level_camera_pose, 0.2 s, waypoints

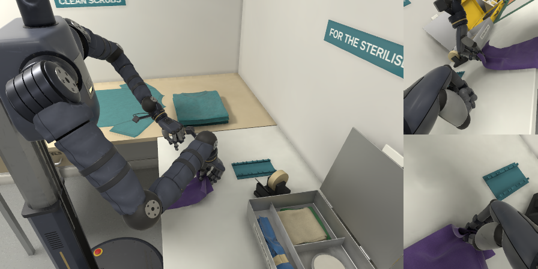R -1 710 762, -38 92 -7, 71 34 62, 0, tips 15 37 125, 21 49 125, 4 48 126, -13 47 122, -28 49 109. L -116 685 920, 26 94 -22, -72 34 61, 0, tips 21 -45 80, 17 -48 124, 6 -44 74, -10 -40 67, -22 -39 60. Base. Camera 1611, -1 56 83, 100 1 0
R500678440462592493571534562000t500500500i500500500m500500500r500500500l500500500 L471671480526594478428534561000t500500500i500500500m500500500r500500500l500500500 B500500500

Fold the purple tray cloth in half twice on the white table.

R501679441459591495571535561000t501513496i499493498m500496498r500501500 Lm500500501
